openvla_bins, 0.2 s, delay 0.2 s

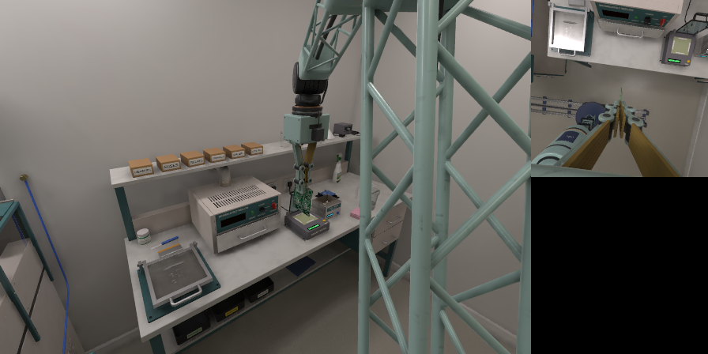R 125 33 772, 0 93 38, 83 -21 52, 0. Base. Head -35 22. Camera 815, 0 -93 -38

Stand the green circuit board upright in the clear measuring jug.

128 128 128 128 128 128 0 127 90 128 128 128
